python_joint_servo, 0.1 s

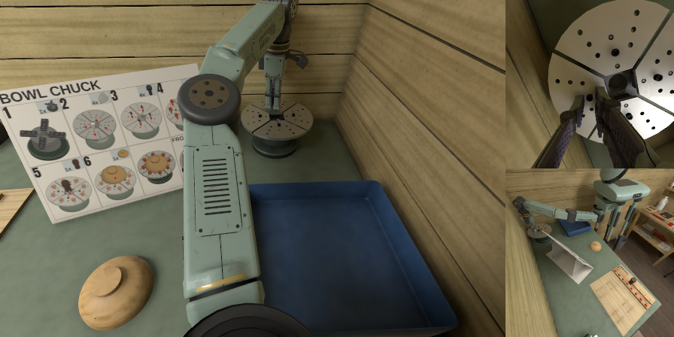R joints -15 108 90 43 77 103 77, 885 -90 975, 0 0 -100, -96 28 0, 16. Torso joints 599. Base. Head -2 45. Camera 237 -3 1332, 71 -2 -71, -3 -100 0
arm.servo_j([-0.258, 1.891, 1.573, 0.750, 1.345, 1.804, 1.340])
arm.gripper.move(0.016)
torso.move(0.599)
base.move(0.000, 0.000, 0.000)
head.move(-0.035, 0.785)

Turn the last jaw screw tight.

arm.servo_j([-0.273, 1.900, 1.589, 0.779, 1.321, 1.792, 0.812])
head.move(-0.037, 0.786)
